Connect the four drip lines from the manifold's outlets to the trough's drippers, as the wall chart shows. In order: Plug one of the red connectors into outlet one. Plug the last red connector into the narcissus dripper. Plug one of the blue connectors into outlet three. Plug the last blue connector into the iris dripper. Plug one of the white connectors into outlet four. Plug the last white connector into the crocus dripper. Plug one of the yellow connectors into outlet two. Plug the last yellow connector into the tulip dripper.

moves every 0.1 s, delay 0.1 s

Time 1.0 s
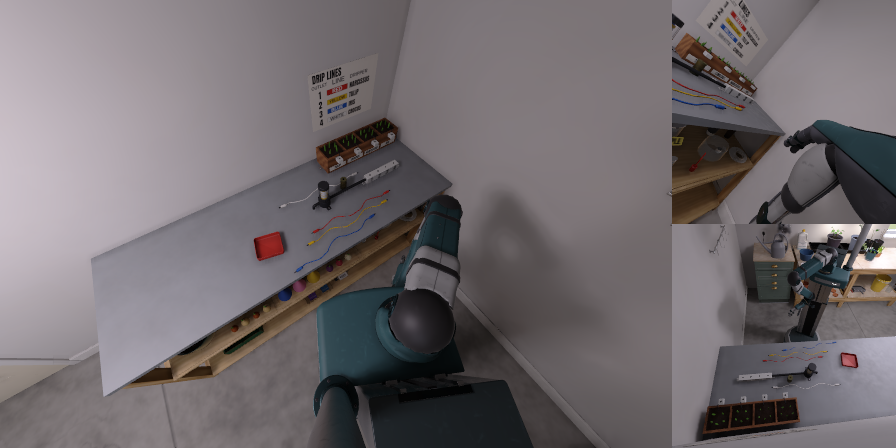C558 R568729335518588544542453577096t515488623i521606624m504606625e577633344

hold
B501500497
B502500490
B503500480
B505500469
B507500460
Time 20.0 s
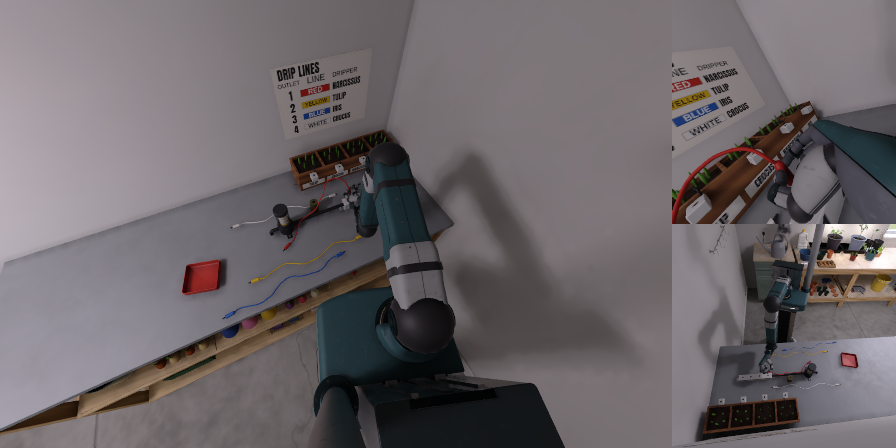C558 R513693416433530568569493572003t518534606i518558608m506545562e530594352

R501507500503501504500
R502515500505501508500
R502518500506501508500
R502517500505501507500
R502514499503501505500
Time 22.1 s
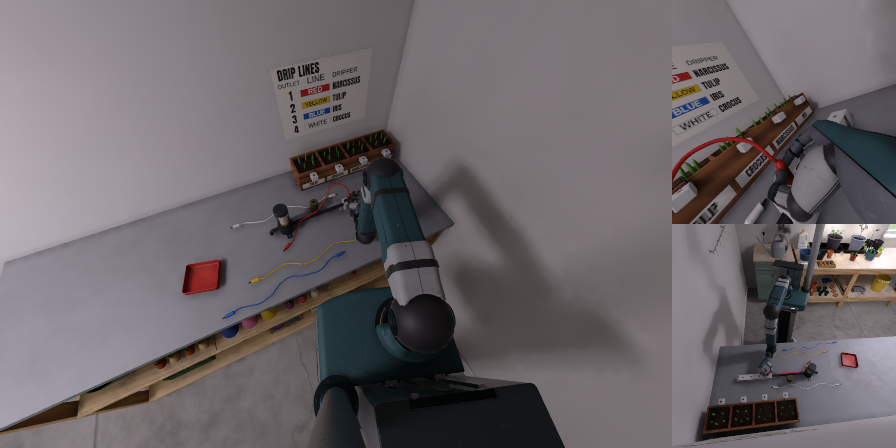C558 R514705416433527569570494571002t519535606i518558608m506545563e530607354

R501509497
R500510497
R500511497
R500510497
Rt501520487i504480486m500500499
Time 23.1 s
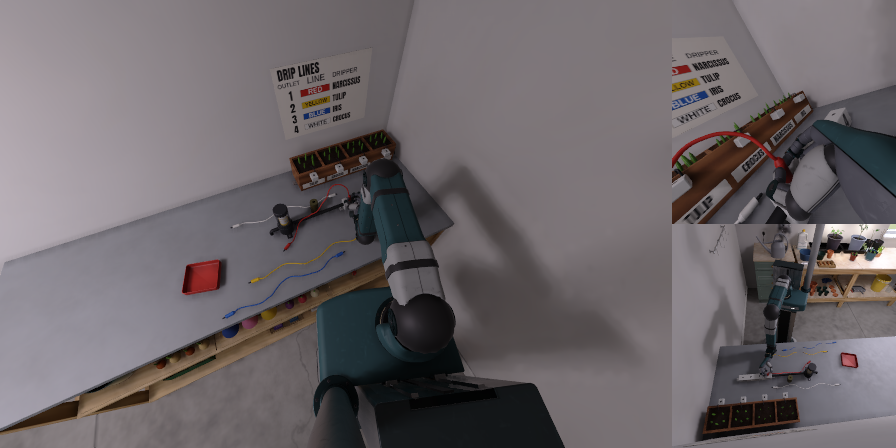C558 R514707416433529568570494571001t521536606i518558608m506545562e530609354

hold
R500501499t499510495i502489494
R500500500500500500500t501500500i500499500
Rt500498500i500502500
R501500499t501496502i500504500
R504499496500501500500t499493500i499509499m500499503
R508496490t497490501i499509499m500498507
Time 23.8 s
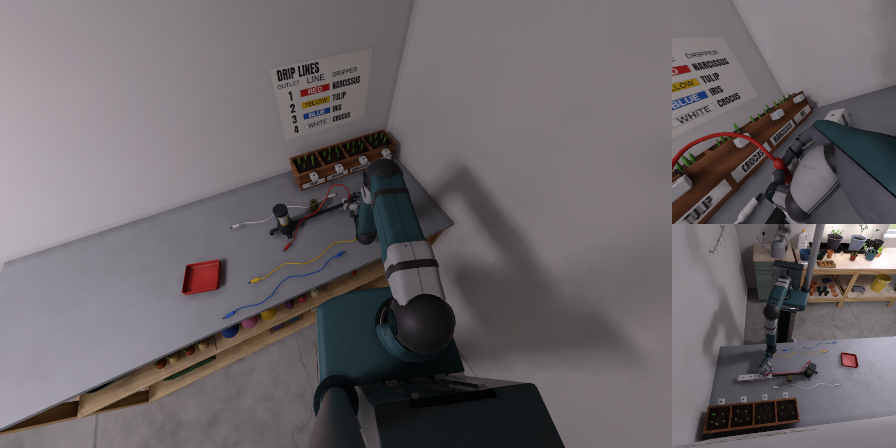C558 R515707415433529569570494571006t521533607i518561609m506545562e531608354

R510490482500502500500t497495499i499505499m500498508
R510484476m500499507
R509477471500501500500i500499500m500500505
R506469469500501500500t499501500
R502461472499500499500m500501502
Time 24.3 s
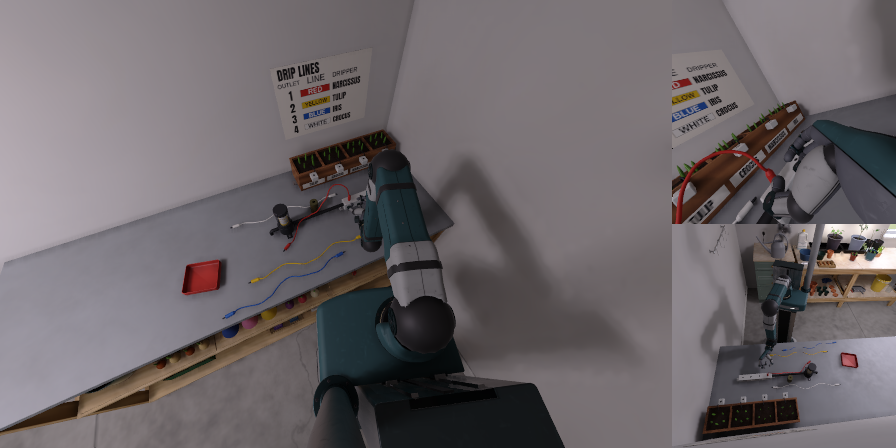C558 R520698403435530570572494569014t518527606i517568608m506543572e533601353

R499455478498499498500
R496451486497498497500m500500501
R494449492497498497500
R493449495496498497500
R493450495496498497500
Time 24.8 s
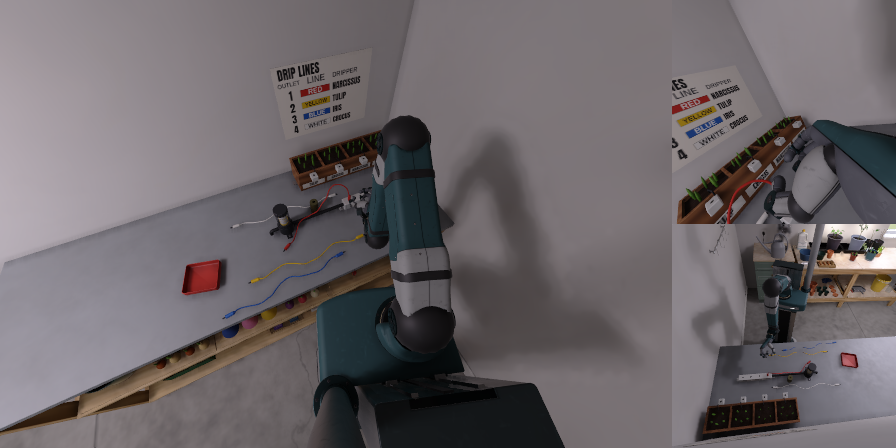C558 R519673394435536567570494571013t517527607i517567608m506543574e533573344

R494451496496498497500
R494452496496498496500
R494454497497497496500
R494455497497498497500
R494456497495498497500
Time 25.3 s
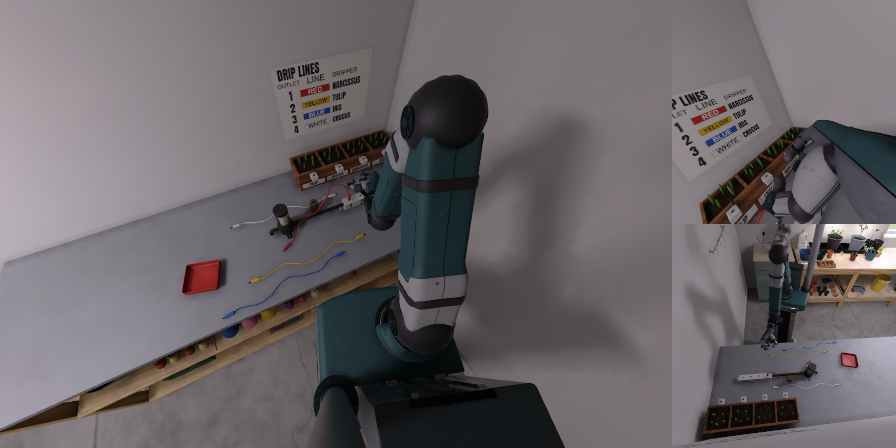C558 R516647391435545562567495574013t517527607i517567608m506543574e534544318

R494458497495497496500
R490464495496495494500
R486472492497493491500
R480481490498490488500
R474488488498487485500
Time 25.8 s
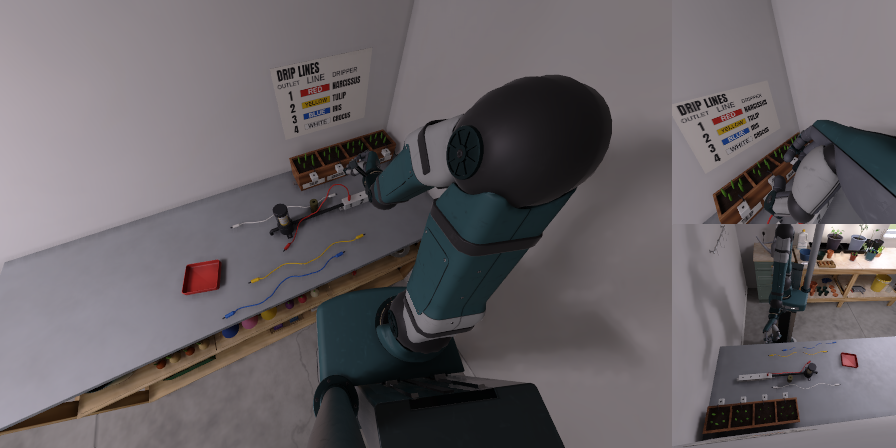C558 R511628388437557552559492580013t517527607i517567608m506543574e537531289

R471493486497484483500
R469497485497483482500
R469498484498482482500
R469498483499482482500
R469498482499481483500
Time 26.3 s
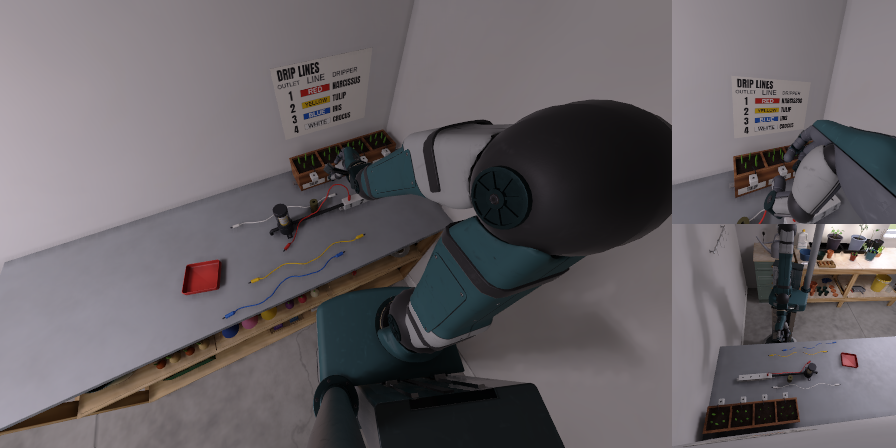C558 R496626379447579531527481594013t517527607i517567608m506543574e538529278

R470499481499481483500
R471499481500481484500
R472499480500480484500
R473499479500480484500
R474500479501480485500
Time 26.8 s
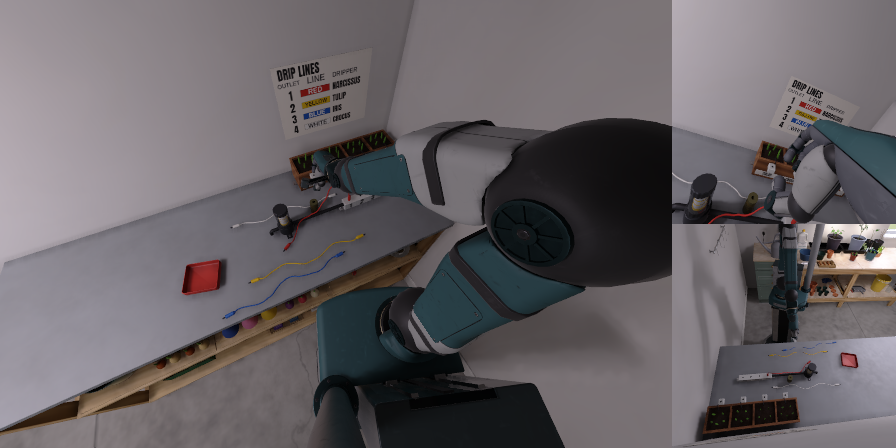C558 R482626368467593515485479597013t517527607i517567608m506543574e539528273

R475507481501481487500
R476515484501483488500
R478527488501485490500
R479538491501487491500
R480548495500489493500
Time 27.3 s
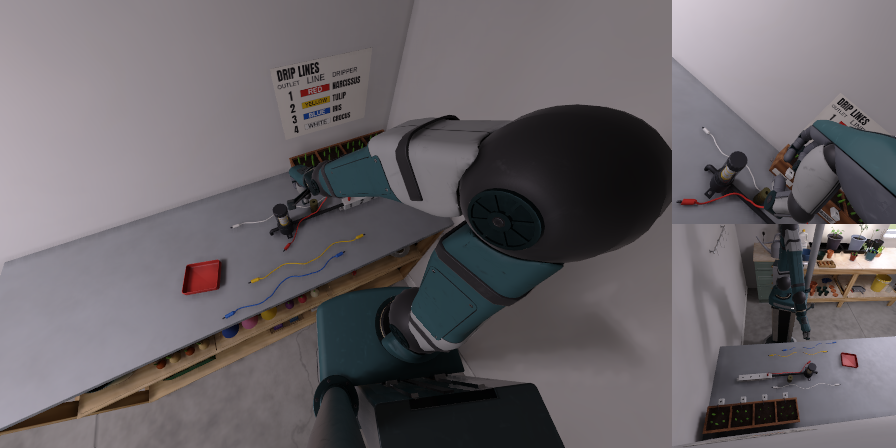C558 R471635360486599510450485585013t517527607i517567608m506543574e535529277

R481555497500490494500
R482557498500491494500
R484553499501492495500
R490533499501495498500
hold
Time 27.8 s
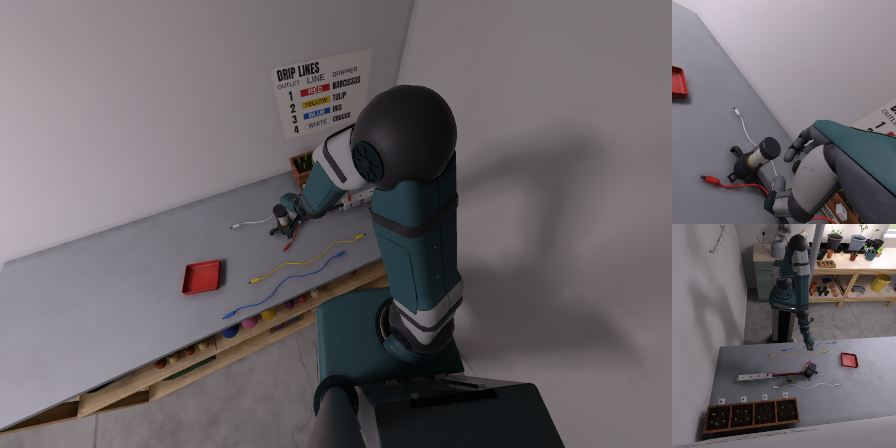C558 R463663358496600508434491575013t517527607i517567608m506543574e517537298

hold
hold
R492525500500496497500
R485550499500492495500
R482559500500491494500
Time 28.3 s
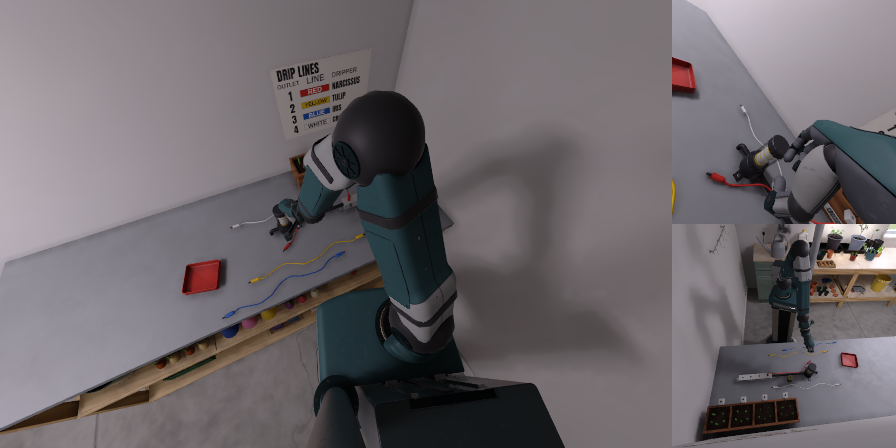C558 R460671359498600509431493572013t517527607i517567608m506543574e511541304

R483556499501491495500
R486550498501492496500
R488542498501493496500
R491531499500495497500
R494519499500497498500
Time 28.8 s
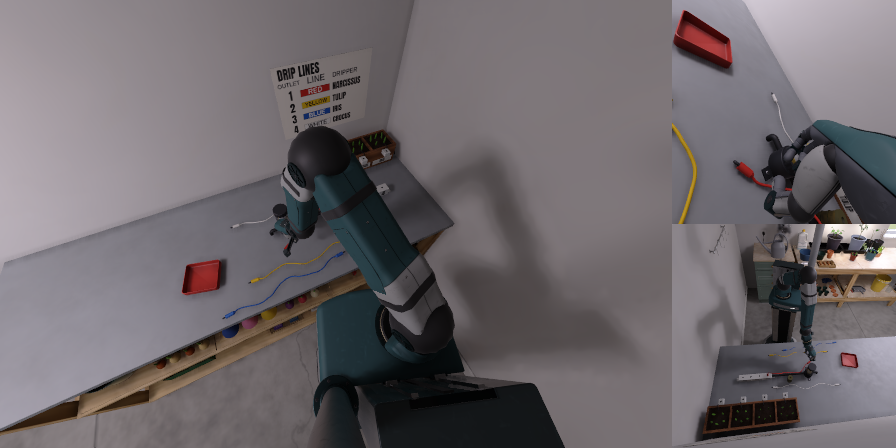C558 R453699358507599510421499561013t517527607i517567608m506543574e494561318

R497509499
hold
hold
hold
R498508500501499500500t500498500i500501500
R495518500
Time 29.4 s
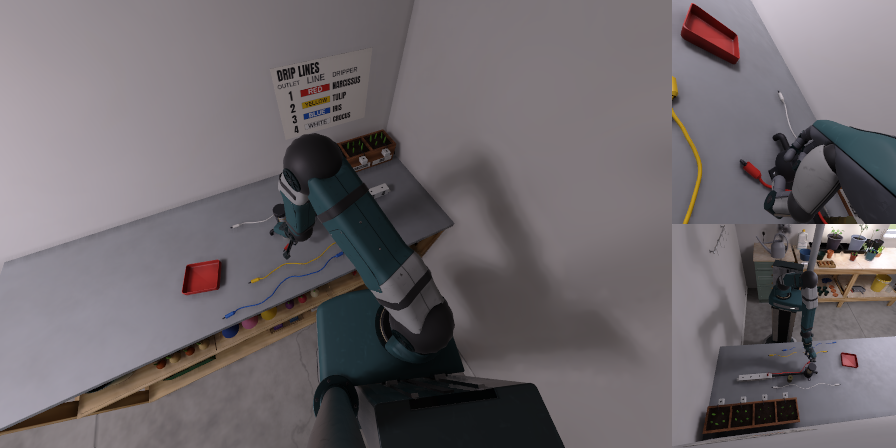C558 R452702358508599510420500559013t517527607i517567608m506543574e491565320

R494524501501498500500t500499500
R494525501
R495523501501499500500
R497521500
R499517500
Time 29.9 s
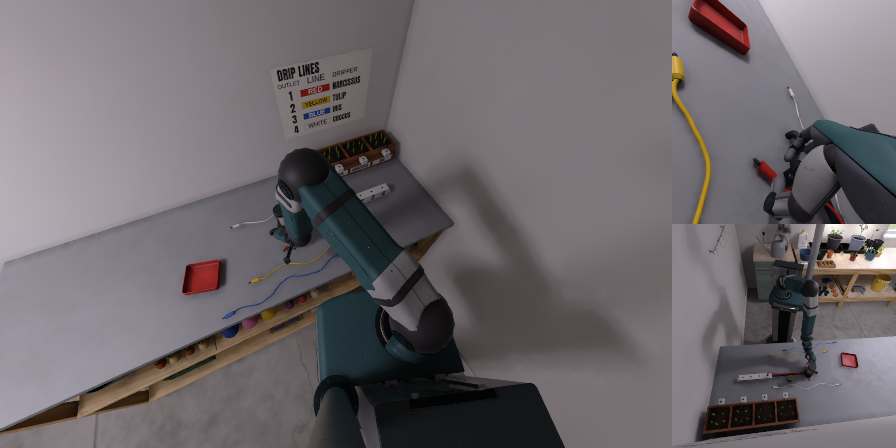C558 R449714358508599512418500557015t517526607i517568608m506543574e486576324

R500512500500500500500
R501507500
R500504501
hold
R500501500
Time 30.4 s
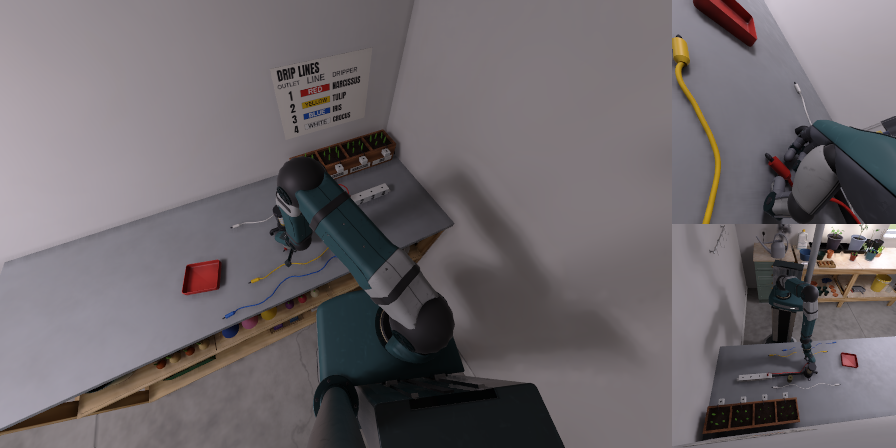C558 R449720359508599512418500557015t517526607i517568608m506543574e484582325

hold
hold
Rt500505500i500495500
hold
Ri500495500
Ri501495500
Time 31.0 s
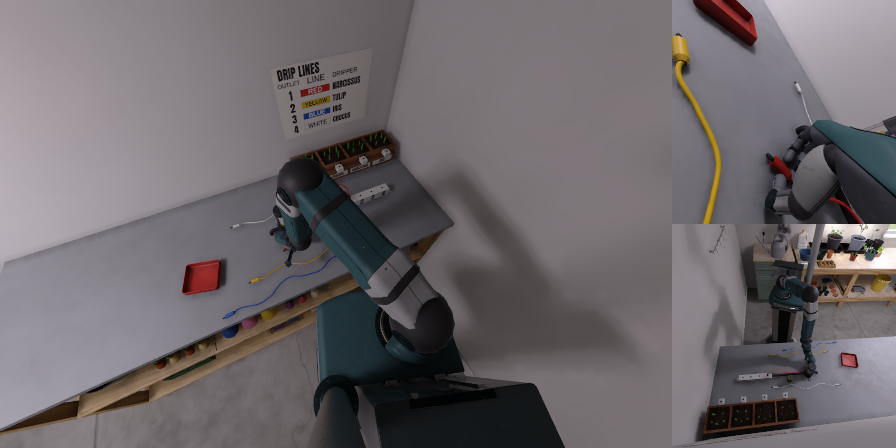C558 R449721359508599512418500557009t517530607i518564608m506543574e484582325

Ri500495500
Rt501501500i501495500
Rt500503500i500495500
Rt500504500i501495500
Rt500499499i500499499
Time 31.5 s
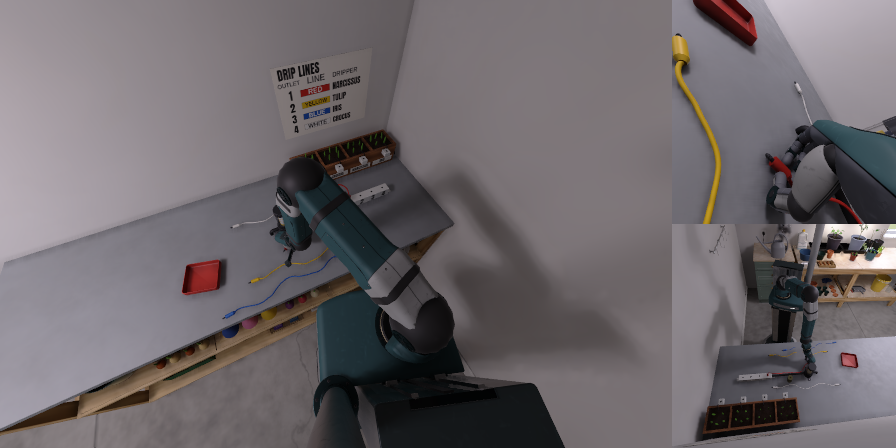C558 R449721359508599512418500557004t518532607i518558608m506543574e484582325

Rt500501498i500498498m500500499
Rt501503498i501496497m500500497
hold
Rt501504499m500500497
Ri501495498m500500497
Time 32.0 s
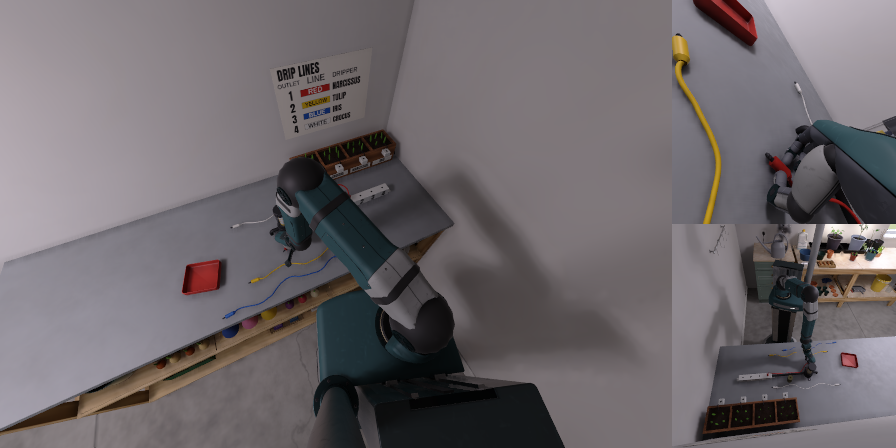C558 R449721359508599512418500557002t518533606i519557608m506543571e484582325

Rt500503498m500500497
R500500500500501500500m500500497
R501500499497505503500
R501500499495510505500m500500497
R502500499492514507500
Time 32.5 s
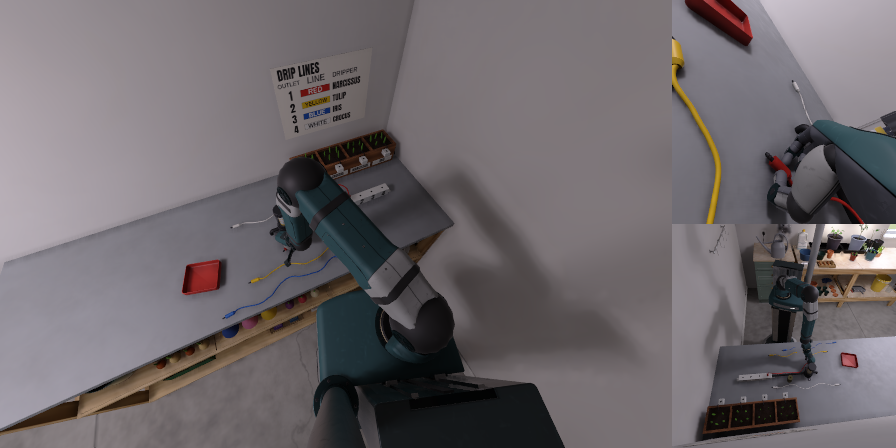C558 R449721358505600508421499561002t518534606i519557608m507544567e484582325

R502500498491517509500m500500497
R502500498491519511500
R502500498491520511500
R503501498491520512500m500501498
R502501498492520514500
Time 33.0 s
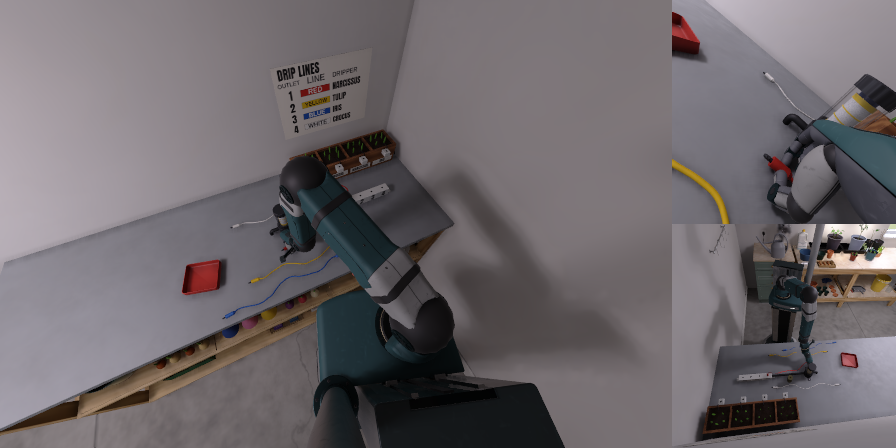C558 R449721357486599493447499585002t518534606i519557608m507544564e485583326

R502501498494519515500
R502502498494518516500
R502502498495517517500
R502503499496516517500
R501503499497514517500
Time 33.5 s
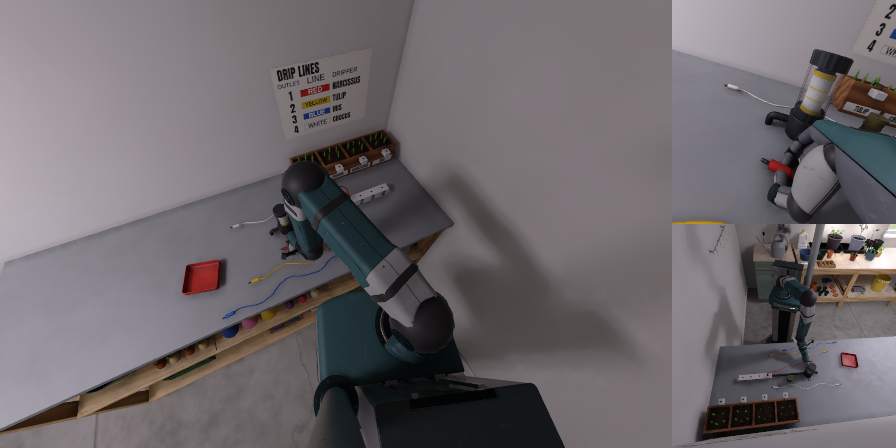C558 R448721356455589491479499598002t518534606i519557608m507545562e485587328

R501502499498511515500
R501502500498508511500
R501502500499505507500
R500502500500502504500
R500502500
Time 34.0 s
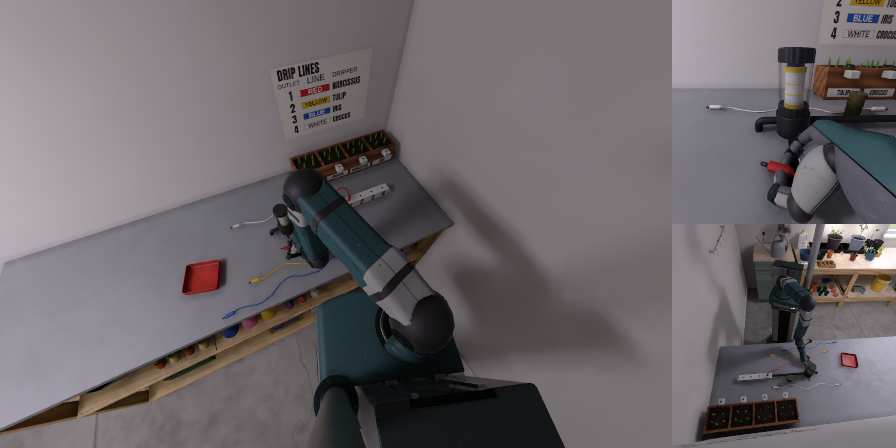C558 R448721356436577497496500600002t518534606i519558608m507545562e484594330

hold
hold
Rt500505498i501492496m500500501
R500500500t501509496i502488493
R501492500t500510495
R501481500t501511495i502487493
